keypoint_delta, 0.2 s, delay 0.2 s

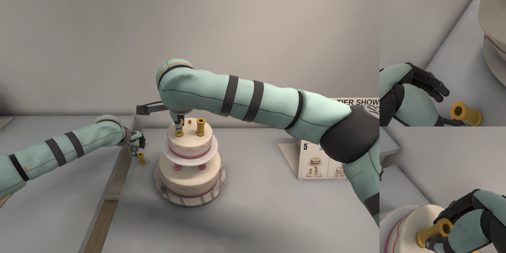R -31 309 391, 2 100 3, -3 -3 100, 15, tips 13 26 105, 18 55 106, 4 52 106. L -197 494 468, 0 100 0, -26 0 -97, 37, tips 13 -14 105, 17 -63 106, 4 -64 105. Base. Head 0 25. Camera 566, 0 62 78, 100 0 0

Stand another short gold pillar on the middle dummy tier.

R500501500500501491500500510t500494500i500506500m500506500 L500536501505500515497500485t500492500i501509500m500508500 B500500500
